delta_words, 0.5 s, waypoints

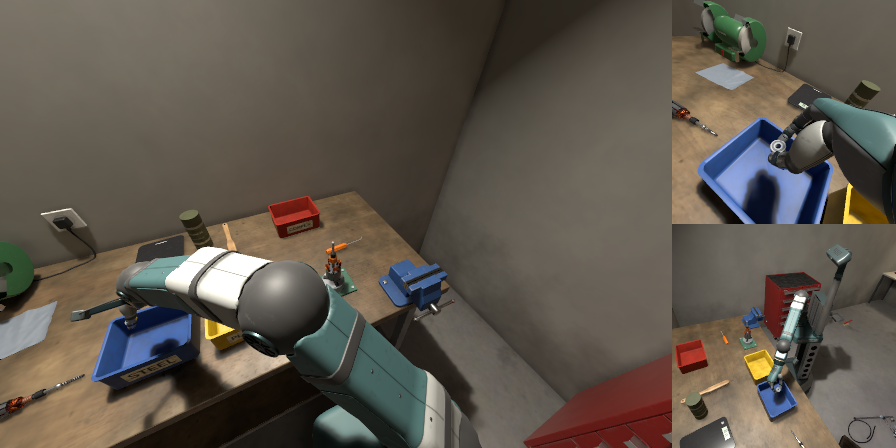R -514 541 283, -32 90 -29, -61 4 79, 9, tips 15 30 124, 15 63 125, 7 45 63. Base. Camera 1597, 0 64 77, 100 0 0

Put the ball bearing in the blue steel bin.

R right 1 down 82 tipaway 0 close 9t501512497i502486496m500500500
